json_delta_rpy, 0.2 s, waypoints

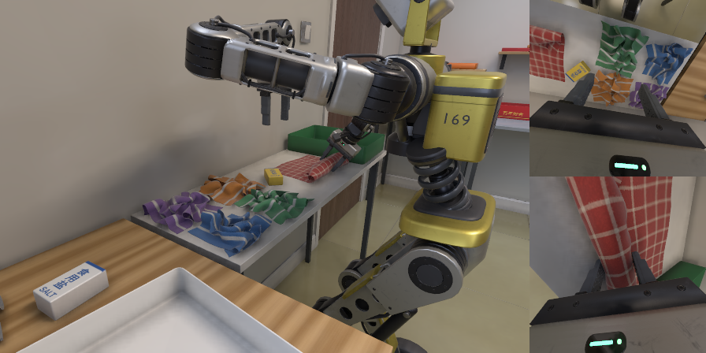R 360 -265 29, 54 2 -84, 84 3 54, 49. L 352 97 252, 0 0 -100, -4 100 0, 79. Base. Camera -150 805 413, 57 -75 -35, -79 -61 1

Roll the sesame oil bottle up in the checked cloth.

{"right": {"position": {"x": 1.4, "y": 1.0, "z": 0.2}, "rotation": {"roll": -0.3, "pitch": 2.0, "yaw": 0.0}, "grip": 0.40}, "left": {"position": {"x": 0.1, "y": -0.2, "z": 0.1}}, "base": {"forward": 0.1, "left": 0.0, "turn_left": 0.0}}
